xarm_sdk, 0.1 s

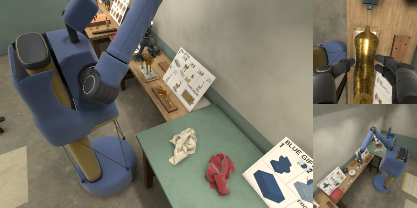R 578 231 941, 1 0 -100, 100 -7 1, 55, tips 0 -39 176, 15 38 177, -15 40 178. Base. Camera -54 -917 1773, 37 58 -72, 85 -52 2
arm.set_servo_cartesian([578.4, 231.1, 940.8, 179.3, -0.2, 85.8])
arm.set_gripper_position(308)
arm.move_thumb(0.0, -38.7, 175.9)
arm.move_index(15.2, 37.9, 177.3)
arm.move_middle(-15.2, 39.8, 177.9)
base.move(0.0, 0.0, 0.0)

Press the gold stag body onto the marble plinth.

arm.set_servo_cartesian([578.4, 231.0, 940.7, 179.3, -0.1, 85.8])
arm.set_gripper_position(384)
arm.move_thumb(0.0, -46.4, 175.9)
arm.move_index(15.2, 44.6, 177.3)
arm.move_middle(-15.2, 44.8, 177.9)
base.move(0.0, -0.2, 0.0)
